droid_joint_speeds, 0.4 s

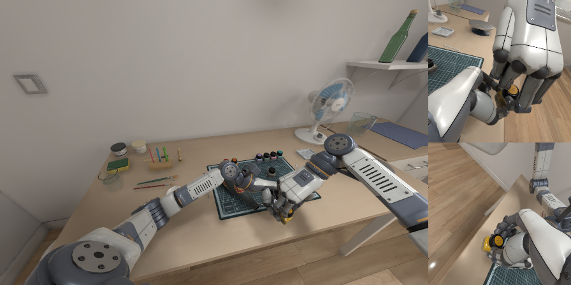R joints 81 12 -71 58 110 -103 -93, 439 -9 138, 2 1 -100, -79 61 -1, 25, tips 14 28 124, 23 67 125, 6 67 125, -10 43 56, -22 42 51. L joints 33 32 -32 98 81 -61 23, 446 2 100, -33 -71 -63, -91 42 1, 17, tips 14 -24 124, 15 -67 125, 7 -45 62, -10 -43 56, -22 -42 51. Torso joints 482. Camera 114 48 543, 70 45 -56, 54 -84 0

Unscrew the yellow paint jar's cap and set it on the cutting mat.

[0.00, 0.00, 0.00, 0.00, 0.00, 0.00, 0.00, 0.90, 0.002, 0.000, 0.002, 0.000, 0.000, 0.000, 0.002, -0.001, 0.003, 0.000, 0.000, 0.000, 0.000, 0.000, 0.000, 0.00, 0.00, 0.00, 0.00, 0.00, 0.00, 0.00, 0.98, 0.000, 0.000, 0.000, 0.000, 0.000, 0.000, 0.000, 0.000, 0.000, 0.000, 0.000, 0.000, 0.000, 0.000, 0.000, 0.000]
